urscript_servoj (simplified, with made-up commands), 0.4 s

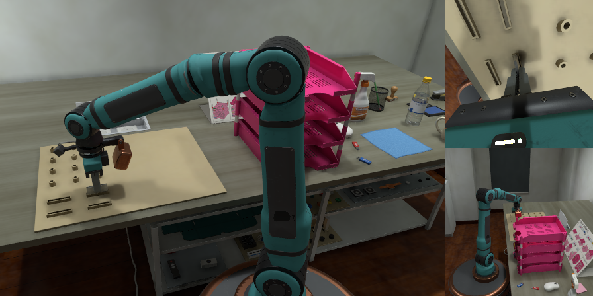R joints -45 3 115 0 62 142, 473 415 40, 0 0 -100, 99 -12 0, 4. Camera -483 514 734, 75 -41 -52, -46 -89 4
servoj([-0.7912, 0.0524, 2.0043, -0.0054, 1.0816, 2.4810])
rq_move(246)

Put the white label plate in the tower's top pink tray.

servoj([-0.7767, -0.0015, 1.9725, -0.0052, 1.1668, 2.4659])
rq_move(255)
